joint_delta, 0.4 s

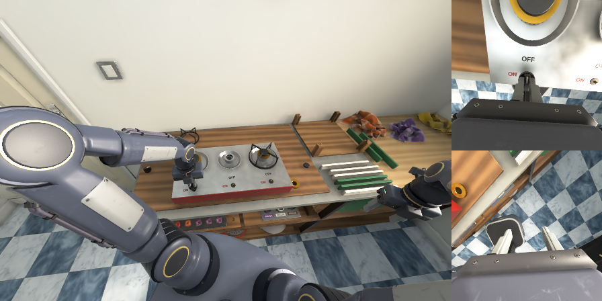R joints -8 12 -37 100 -12 61 -13, 384 -409 1025, 0 0 -100, -17 -99 0, 64. L joints -15 4 -22 131 -26 47 37, 304 267 964, -1 0 -100, 43 -90 -1, 11. Torso joints 534. Base. Head 19 48. Camera 46 25 1545, 63 22 -75, 33 -95 0

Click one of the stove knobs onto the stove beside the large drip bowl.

L513530492513496452498489 B500500500 E499500
